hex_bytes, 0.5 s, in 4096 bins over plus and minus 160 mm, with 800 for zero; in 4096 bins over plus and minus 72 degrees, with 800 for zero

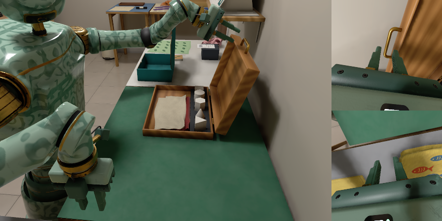R -167 450 300, 0 100 -1, 100 0 -6, 30. L 241 237 830, 90 42 -9, -42 91 4, 27. Base. Camera 1360, -1 56 83, 100 1 0

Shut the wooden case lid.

800800800800800800B9482B80895D800800800C07800800800
